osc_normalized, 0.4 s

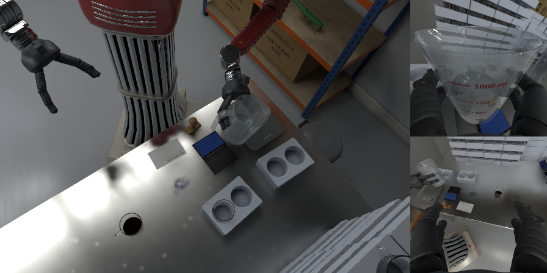R 426 -50 371, 35 66 -66, 86 -51 -5, 126, tips 18 -74 147, 18 74 147, -18 74 147, -18 -74 147. L 331 430 178, 91 30 -27, 37 -90 23, 111, tips 18 59 147, 18 -68 148, -18 -62 147, -18 57 147. Camera 863 338 1098, -45 -2 -89, -15 99 5

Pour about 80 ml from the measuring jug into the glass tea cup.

[0.000, 0.000, 0.000, 0.000, 0.000, 0.000, -1.00, 0.000, 0.000, 0.000, 0.000, 0.000, 0.000, 0.000, 0.000, 0.000, 0.000, 0.000, 0.000, 0.227, -0.186, 0.029, -0.058, -0.013, -0.451, -0.52, 0.000, 0.000, 0.000, 0.000, 0.000, 0.000, 0.000, 0.000, 0.000, 0.000, 0.000, 0.000]
